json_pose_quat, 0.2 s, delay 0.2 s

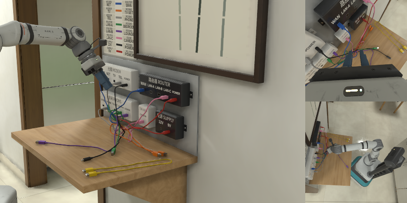R 482 368 226, 57 -7 -82, -13 -99 0, 22. Base. Camera 754 -1305 564, -6 97 -23, 100 6 0
{"arm": {"position": [0.482, 0.368, 0.226], "rotation": [0.019, 0.951, -0.063, 0.302], "gripper": 0.022}, "base": [0.000, 0.000, 0.000]}

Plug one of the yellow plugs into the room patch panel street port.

{"arm": {"position": [0.481, 0.293, 0.200], "rotation": [0.103, 0.894, -0.341, 0.272]}}
